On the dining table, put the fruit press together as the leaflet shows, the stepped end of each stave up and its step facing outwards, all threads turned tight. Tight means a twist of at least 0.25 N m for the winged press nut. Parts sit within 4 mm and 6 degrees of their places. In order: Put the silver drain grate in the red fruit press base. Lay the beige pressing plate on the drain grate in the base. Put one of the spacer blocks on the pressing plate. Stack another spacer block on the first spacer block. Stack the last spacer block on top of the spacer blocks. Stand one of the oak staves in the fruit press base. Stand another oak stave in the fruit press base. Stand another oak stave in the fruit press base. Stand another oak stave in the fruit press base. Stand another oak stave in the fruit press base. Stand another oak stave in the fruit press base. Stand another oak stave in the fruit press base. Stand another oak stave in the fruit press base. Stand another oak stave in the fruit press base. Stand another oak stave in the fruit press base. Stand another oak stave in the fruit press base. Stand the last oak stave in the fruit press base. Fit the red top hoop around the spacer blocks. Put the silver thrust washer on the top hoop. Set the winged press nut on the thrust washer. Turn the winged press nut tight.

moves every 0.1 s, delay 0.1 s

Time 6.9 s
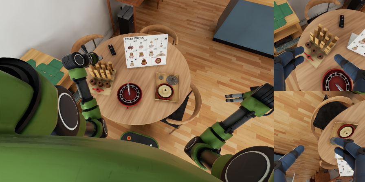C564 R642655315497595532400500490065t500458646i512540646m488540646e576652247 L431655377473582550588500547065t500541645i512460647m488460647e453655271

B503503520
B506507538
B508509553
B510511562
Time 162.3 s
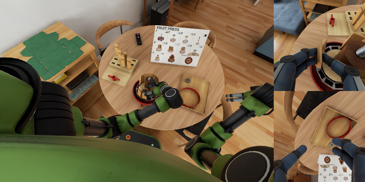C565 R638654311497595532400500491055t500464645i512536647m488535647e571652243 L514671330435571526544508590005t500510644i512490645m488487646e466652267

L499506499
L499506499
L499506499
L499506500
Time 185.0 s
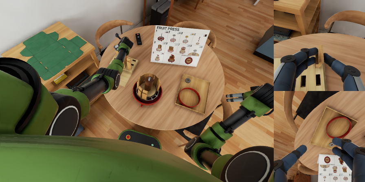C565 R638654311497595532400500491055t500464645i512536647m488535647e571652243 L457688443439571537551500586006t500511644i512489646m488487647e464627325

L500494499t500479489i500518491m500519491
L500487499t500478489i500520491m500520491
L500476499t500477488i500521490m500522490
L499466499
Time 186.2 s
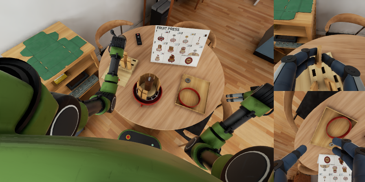C565 R638654311497595532400500491055t500464645i512536647m488535647e571652243 L455663417449571549569501572005t500510644i512490646m488486647e457647295

L508482434499515501500t500481491i500517492m500521490
L510483434498514502500
L514485434498514502500
L517487435498514501500
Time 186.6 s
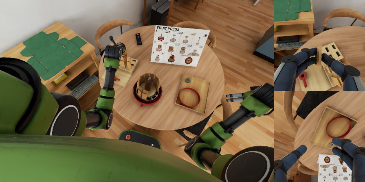C565 R638654311497595532400500491055t500464645i512536647m488535647e571652243 L459657395457571556581503559005t500510644i512490646m488486647e453653276

L521489436499514501500
L524491437499514501500
L528493438499514501500
L531495440498514501500
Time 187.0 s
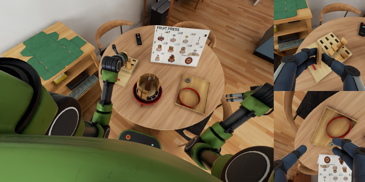C565 R638654311497595532400500491055t500464645i512536647m488535647e571652243 L467653375466570562589504545005t500510644i512490646m488486647e450654259

L535498442498514501500
L538502445499515501500
L542507449499515501500
L545512453499515501500
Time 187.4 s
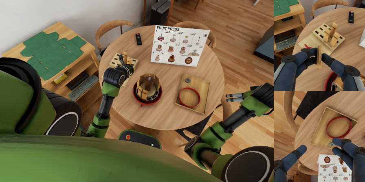C565 R638654311497595532400500491055t500464645i512536647m488535647e571652243 L480653356476571567596506529005t500510644i512490646m488486647e443653246

L546518460499514501500t500482492
L544524468499513500500
L538528478499511500500
L530530487499510500500
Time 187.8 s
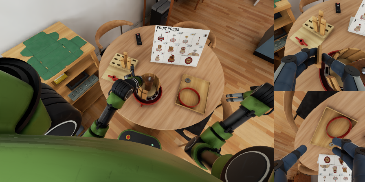C565 R638654312497595532400500491055t500464645i512536647m488535647e571652244 L495660345485571569599507514005t500511644i512490646m488487647e435651242

L522528494t500483492i500516492
L516524498500504500500
L510517499
hold
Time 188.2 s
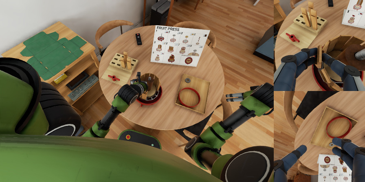C565 R638654312497595532400500491055t500464645i512536647m488535647e571652243 L501668344489571569599508508005t500511644i512490646m488487647e433651243

hold
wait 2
L499500499
L499502500
L499504500500499500500
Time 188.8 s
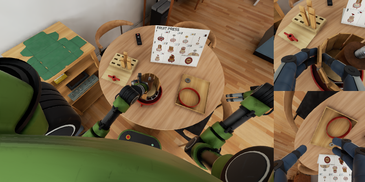C565 R638654312497595532400500491055t500464645i512536647m488535647e571652243 L502669344489571569599508508005t500511644i512490646m488487647e433651243

L499506500
L499506499500498500500
L499506499
L499506499
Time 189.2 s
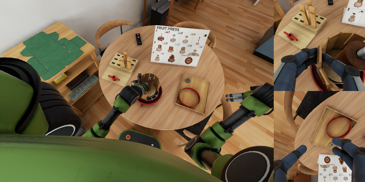C565 R638654312497595532400500491055t500464645i512536647m488535647e571652243 L502671344488571569599508509005t500511644i512490646m488487647e433651243

L499506499
L499506499
L499506499
L499507499
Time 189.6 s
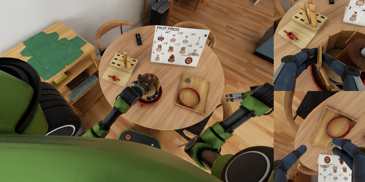C565 R638654312497595532400500491055t500464645i512536647m488535647e571652243 L502673344487571569599508510005t500511644i512490646m488487647e433651243

L499507499
L499507499
L500506499
L500506499
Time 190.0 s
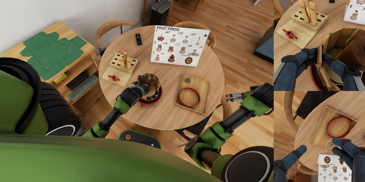C565 R638654312497595532400500491055t500464645i512536647m488535647e571652243 L502676344487571569599508510005t500511644i512490646m488487647e432651242

L500506499t500484493m500521489
L499506499
L499505499
L499504499
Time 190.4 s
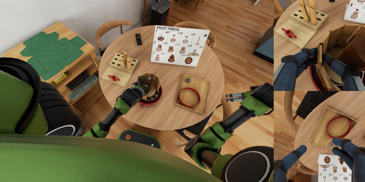C565 R638654312497595532400500491055t500464645i512536647m488535647e571652243 L502678344487571569599508510005t500511644i512491646m488487646e432650242

L499503499
hold
hold
L499499500
hold
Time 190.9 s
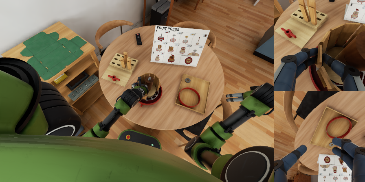C565 R638654312497595532400500491055t500464645i512536647m488535647e571652244 L502679344488571570599508510005t500511644i512491646m488487646e432650242

hold
L499500499
hold
hold
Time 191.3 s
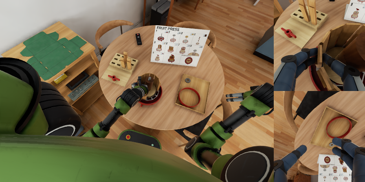C565 R638654312497595532400500491055t500464645i512536647m488535647e571652243 L502678344488571569599508510005t500511644i512491646m488487646e432650242

Lt500491496i500508496m500511495
Lt500499500i500501500m500501500
Lt500501500i500499500m500499500
Lt500503500i500497500m500498500
Lt500504500i500496500m500497500
L499497500t500505500i500494500m500496500
L499489500
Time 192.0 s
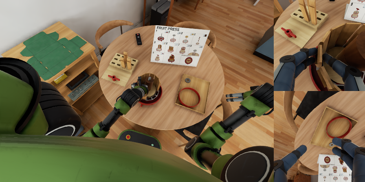C565 R638654312497595532400500491055t500464645i512536647m488535647e571652244 L502679344487571569599508510013t500515645i512487646m488484647e432650242

L500480500t500503501i500496501m500499500
L499470500499499500500
L497465501497498500500
L490467506492494499500i500499500
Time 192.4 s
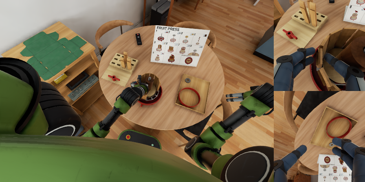C565 R638654312497595532400500491055t500464645i512536647m488535647e571652243 L502672344487572569599508510020t500519646i512482647m488482647e434651244

L482473511488490497500
L474480517484487496500
L470484520482486496500
L469487523481486495500
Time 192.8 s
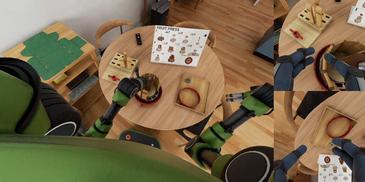C565 R638654312497595532400500491055t500464645i512536647m488535647e571652244 L496664348483581556598507520020t500519646i512482647m488482647e443653251

L470489525481485494500
L471491527482485493500
L472492529482485493500
L473493531483485492500
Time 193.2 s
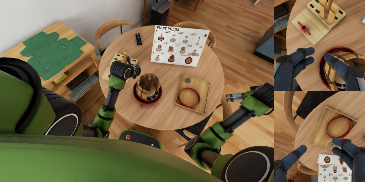C565 R638654312497595532400500491055t500464645i512536647m488535647e571652243 L486660356482592534594505535020t500519646i512482647m488482647e452654265

L474493532483485491500
L476495533483485490500
L478495534484485490500
L479497535484485489500
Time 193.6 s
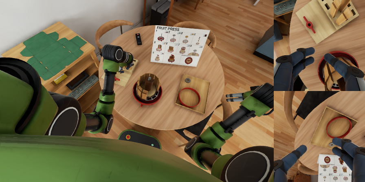C565 R638654311497595532400500491055t500464645i512536647m488535647e571652243 L479659365487598515588504548020t500519646i512482647m488482647e454652279

L481498536485486489500
L483499537485486488500
L485500537486486487500
L487501538487485486500
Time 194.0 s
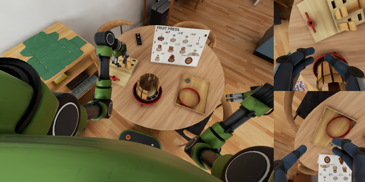C565 R638654311497595532400500491055t500464645i512536647m488535647e571652243 L472659378501600493578504562020t500519646i512482647m488482647e452646299

L488503538487485486500
L491505538488485486500
L493507538488485485500
L495509537490485484500
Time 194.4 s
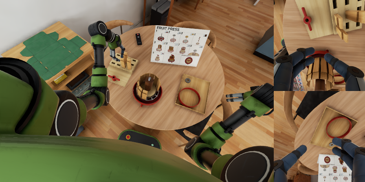C565 R638654311497595532400500491055t500464645i512536647m488535647e571652243 L469660391520596479567503575020t500519646i512482647m488482647e448639311

L497511536490485484500
L498515535491485484500
L500519532491485483500
L501524526493485483500
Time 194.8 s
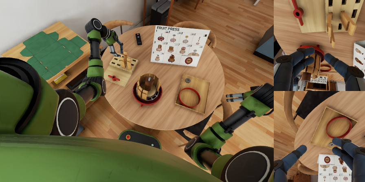C565 R638654311497595532400500491055t500464645i512536647m488535647e571652243 L469663402538588473555502583020t500519646i512481647m488482647e445634318

L501527519494486484500
L501528511496490489500
L501526505498494493500
L500518501
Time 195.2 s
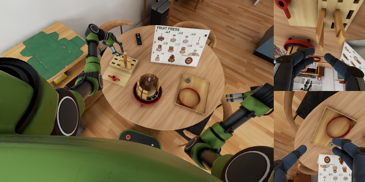C565 R638654311497595532400500491055t500464645i512536647m488535647e571652243 L470673410559576473541501591020t500519646i512481647m488482647e441630323

L500509499
hold
hold
hold
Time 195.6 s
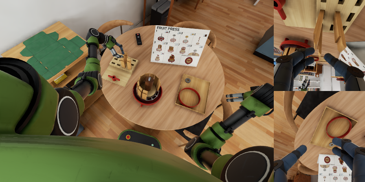C565 R638654311497595532400500491055t500464645i512536647m488535647e571652243 L470676410561575474540500592020t500519646i512481647m488482647e441630322

hold
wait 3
L499503496504500499500
L498507493508500497500
L498511492509500497500
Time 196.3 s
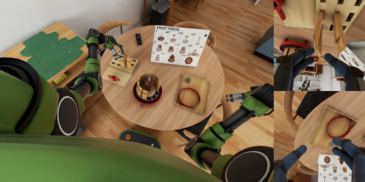C565 R638654311497595532400500491055t500464645i512536647m488535647e571652243 L470677409561576477540496592020t500519646i512481647m488482647e441632320

L498512493507500497500
L499513495
L499514496502500499500
L499514497
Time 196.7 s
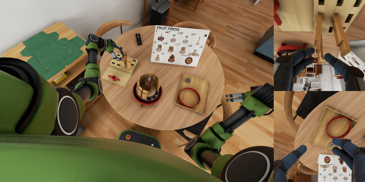C565 R638654311497595532400500491055t500464645i512536647m488535647e571652243 L469682408563575481539490591020t500519646i512481647m488482647e441635317

L499513497
L499513497
L499512497
L499508498
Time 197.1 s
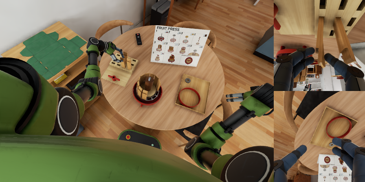C565 R638654311497595532400500491055t500464645i512536647m488535647e571652243 L469687407563575482540489591020t500519646i512481647m488482647e441635316

hold
hold
L500499499
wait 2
Lt500494500i500506500m500505500
L500500499
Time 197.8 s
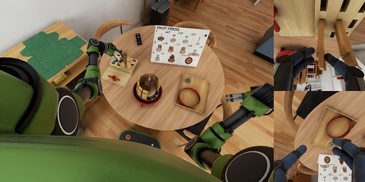C565 R638654311497595532400500491055t500464645i512536647m488535647e571652243 L469688407563575482539489591020t500519646i512482647m488482647e441635316

Lt500494500i500506500m500505500
Lt500495500i500505500m500505500
Lt500494497i500506497m500504498
Lt500484492i500514494m500511495
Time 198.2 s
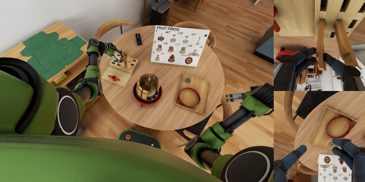C565 R638654311497595532400500491055t500464645i512536647m488535647e571652243 L469688407563575482539489591009t500513646i512486648m488488647e441635317

Lt500478487i500520490m500515492
Lt500481490i500519492m500512495
Lt500480490i500521491m500513495
Lt500479489i500523490m500514494
L500495499t500478488m500515493
L500487499m500514493
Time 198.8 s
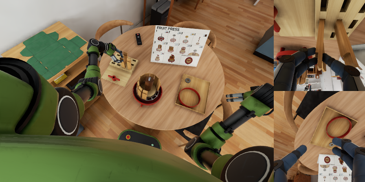C565 R638654311497595532400500491055t500464645i512536647m488535647e571652243 L469688407563575481540490591005t500511644i512486647m488491645e441635316

L500476499t500479489i500522490
L500466499501500501500
L500465497504502503500
L501472494509504506500
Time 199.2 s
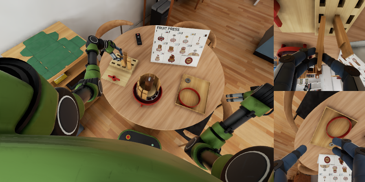C565 R638654311497595532400500491055t500464645i512536647m488535647e571652243 L469679407562577482540489591005t500511644i512486647m488491645e441636315

L501480490516507510500
L502484486521510514500
L503485481524513518500
L504485477525514520500
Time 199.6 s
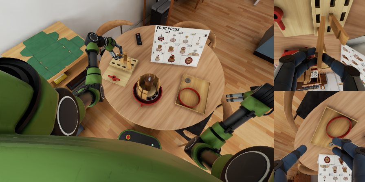C565 R638654311497595532400500491055t500464645i512536647m488535647e571652243 L469673404551585492549478585005t500511644i512486647m488491645e443640310

L504485475526515522500
L505485473525516522500
L506486472524517523500
L507486471522518523500
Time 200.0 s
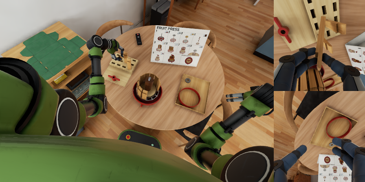C565 R638654311497595532400500491055t500464645i512536647m488535647e571652243 L470668396525595515571471564005t500511644i512486647m488491645e448648294

L508486470521518524500
L508486470520519524500
L509486469520519525500
L509487469519520525500
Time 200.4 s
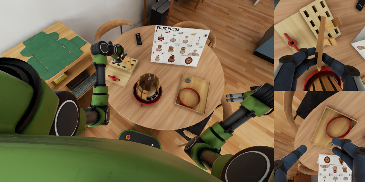C565 R638654311497595532400500491055t500464645i512536647m488535647e571652243 L472664386504593535590481540005t500511644i512486647m488491645e451652281

L510487469518521525500
L511487469516522525500t500480490i500523489m500513494
L512487468515523525500
L513487469515523525500
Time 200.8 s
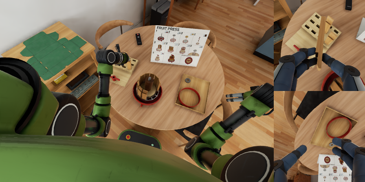C565 R638654311497595532400500491055t500464645i512536647m488535647e571652243 L475659377489583555599504514005t500511644i512486647m488491645e451654269

L513488469514523524500
L514488469514524524500
L515489470513525524500
L515489470512525525500
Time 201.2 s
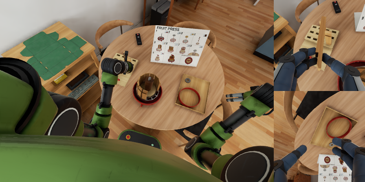C565 R638654311497595532400500491055t500464645i512536647m488535647e571652243 L480655367485568571594532490005t500511644i512486647m488491645e449654258

L516489472512525524500
L517489472511525524500
L518490473511526524500
L519490473511526524500
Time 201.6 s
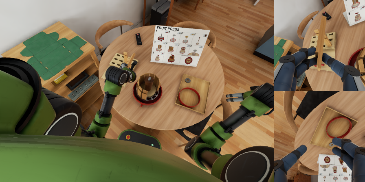C565 R638654311497595532400500491055t500464645i512536647m488535647e571652243 L486651358490554584575559471005t500511644i512486647m488491645e445653250

L519490474511527523500
L520490475511527523500
L521490476511527523500
L522492477510527523500
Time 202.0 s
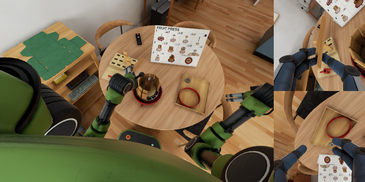C565 R638654311497595532400500491055t500464645i512536647m488535647e571652243 L493648350504542591545580461005t500511644i512486647m488491645e439652245

L523492478510527523500
L524493479511527523500
L526492480511527523500
L527493481511527523500
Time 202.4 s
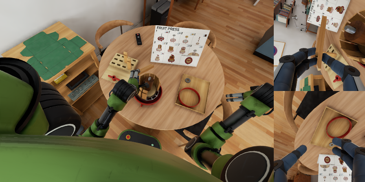C565 R638654312497595532400500491055t500464645i512536647m488535647e571652243 L501646344520535591513592462005t500511644i512486647m488491645e436652245

L529493483511527523500
L530495484512527523500
L532496485512526523500
L534498486512526524500
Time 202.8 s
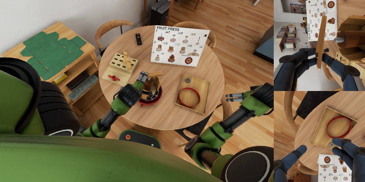C565 R638654312497595532400500491055t500464645i512536647m488535647e571652244 L513643338542531585474594479005t500511644i512486647m488491645e434652249

L536499488511525525500t500481491
L537501491511524526500
L538504493510523527500
L539508496510522528500
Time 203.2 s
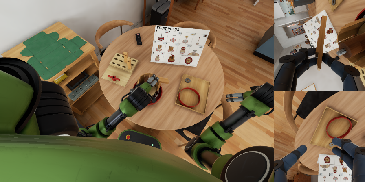C565 R638654312497595532400500491055t500464645i512536647m488535647e571652244 L526644334555535576444583502005t500511644i512487647m488491645e440653255

L537513499508520529500
L534519502507518531500
L528524505505516533500
L520528507503514534500
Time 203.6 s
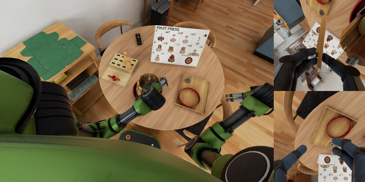C565 R638654311497595532400500491055t500464645i512536647m488535647e571652243 L538650335556549567421557523005t500511644i512487647m488491645e452654262

L511531508501512534500
L503531509499510533500
L497529508498508531500
L493526506498506526500
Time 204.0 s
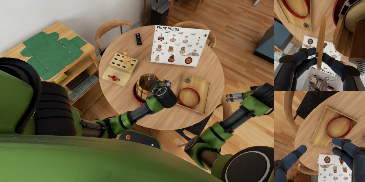C565 R638654311497595532400500491055t500464645i512536647m488535647e571652243 L540660337543566561410528534005t500511644i512487647m488491645e459654265

L491522505499504519500
L490520503499502511500
L491515503
L494509501
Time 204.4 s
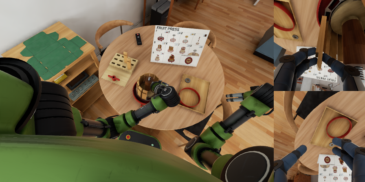C565 R638654311497595532400500491055t500464645i512536647m488535647e571652243 L537668339531575558408509538005t500511644i512487647m488491645e463653266

hold
hold
L499500499
Lt500482491i500523488
hold
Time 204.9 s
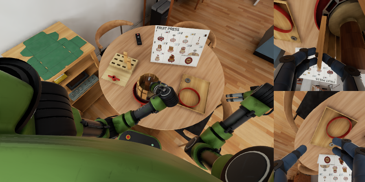C565 R638654311497595532400500491055t500464645i512536647m488535647e571652243 L537669339530576558408508538005t500511644i512487647m488491645e462653266

hold
L498499500
L497499500
hold
hold
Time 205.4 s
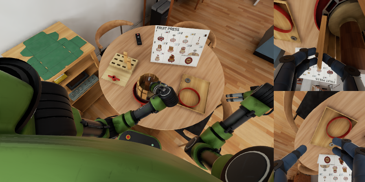C565 R638654311497595532400500491055t500464645i512536647m488535647e571652243 L536669340530576558408508538005t500511644i512487646m488491645e461653266

hold
L499500499
L499502500
L499504500
L499506500
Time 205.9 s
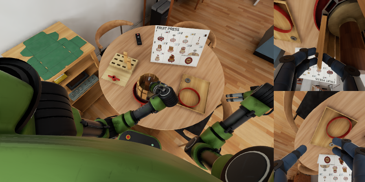C565 R638654311497595532400500491055t500464645i512536647m488535647e571652243 L536670340530576558408508538005t500511644i512487646m488491645e461653266

L499507500
L499507500
L499506500
L499506499
